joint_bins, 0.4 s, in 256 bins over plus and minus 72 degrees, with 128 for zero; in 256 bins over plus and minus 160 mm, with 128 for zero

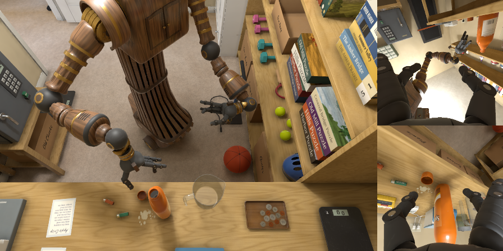R joints -5 64 111 53 -73 -61, 513 -485 102, 40 -5 -91, 14 99 0, 94, tips 0 -57 145, 23 101 131, 0 55 146, -23 100 132. L joints 28 -7 44 84 -108 145, 489 -58 53, -38 -92 10, 89 -33 30, 79, tips 0 49 145, 23 -101 131, 0 -48 146, -23 -101 131. Torso joints 811. Camera 863 -538 1056, -36 33 -87, 70 71 -2

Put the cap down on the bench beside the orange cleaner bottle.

done
